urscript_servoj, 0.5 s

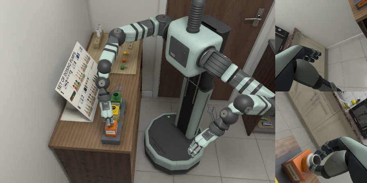R joints 95 7 80 61 47 -14 -96, 586 58 154, 1 -2 -100, 39 92 -1, 21, tips 13 22 105, 20 55 105, 5 55 105, -8 35 49. L joints 129 113 76 133 80 7 -74, 341 419 192, 1 0 -100, -100 6 -1, 81, tips 13 10 103, 18 -89 104, 3 -89 105, -11 -90 102. Torso joints 777. Base. Camera 831 685 1067, -38 -57 -73, -84 55 0
servoj([1.6530, 0.1303, 1.3982, 1.0634, 0.8274, -0.2481, -1.6823]) # right
rq_move(190) # right
set_thumb([0.013, 0.022, 0.105]) # right
set_index([0.020, 0.055, 0.105]) # right
set_middle([0.005, 0.055, 0.105]) # right
set_ring([-0.008, 0.035, 0.049]) # right
servoj([2.2447, 1.9697, 1.3289, 2.3136, 1.3970, 0.1252, -1.2888]) # left
rq_move(0) # left
set_thumb([0.013, 0.010, 0.103]) # left
set_index([0.018, -0.089, 0.104]) # left
set_middle([0.003, -0.089, 0.105]) # left
set_ring([-0.011, -0.090, 0.102]) # left
set_torso([0.777])
set_base([0.000, 0.000, 0.0000])

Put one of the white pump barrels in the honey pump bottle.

rq_move(151) # right
set_thumb([0.012, 0.015, 0.105]) # right
set_index([0.020, 0.062, 0.105]) # right
set_middle([0.005, 0.062, 0.105]) # right
set_ring([-0.008, 0.034, 0.051]) # right
set_base([0.000, 0.000, 0.0002])
